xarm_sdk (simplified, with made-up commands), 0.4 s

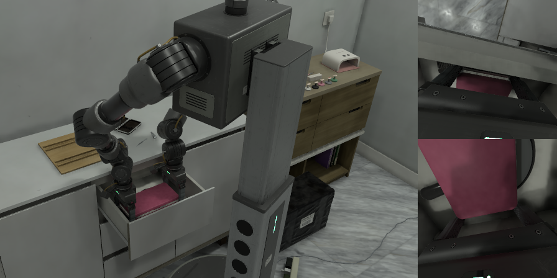R 302 -62 625, -1 0 -100, 95 -32 0, 106. L 373 149 624, 0 0 -100, 94 -33 0, 107. Base. Camera -589 1098 1828, 45 -71 -54, -82 -57 6
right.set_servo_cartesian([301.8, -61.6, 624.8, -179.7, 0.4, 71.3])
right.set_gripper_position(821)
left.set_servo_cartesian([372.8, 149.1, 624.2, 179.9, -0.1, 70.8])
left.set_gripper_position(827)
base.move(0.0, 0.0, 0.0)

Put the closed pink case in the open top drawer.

right.set_servo_cartesian([299.8, -64.9, 623.9, -180.1, -0.1, 71.2])
right.set_gripper_position(850)
left.set_servo_cartesian([373.9, 152.4, 622.9, 179.9, -0.2, 71.2])
left.set_gripper_position(850)
